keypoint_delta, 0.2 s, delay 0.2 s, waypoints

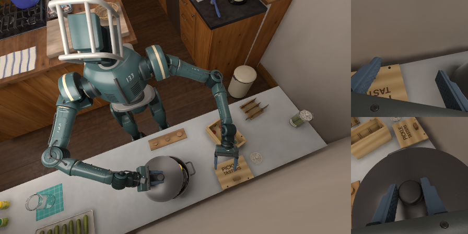R -139 889 79, 77 63 12, 15 0 -99, 37. L 200 930 128, -7 59 -81, -100 -1 8, 88. Base. Camera 1130, -6 90 42, 100 7 0

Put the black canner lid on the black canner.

R537506505499499492498499519 L500499500500501500500502501
